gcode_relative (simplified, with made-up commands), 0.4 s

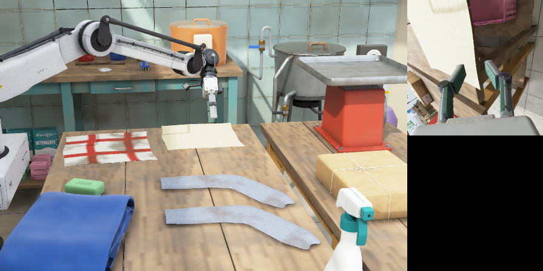R 808 322 18, -1 -64 -76, 1 76 -64, 38. Base. Camera 512 -1582 625, 13 93 -33, 99 -14 0

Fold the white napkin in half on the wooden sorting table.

G91 G1 X-0.7 Y-14.4 Z-1.3
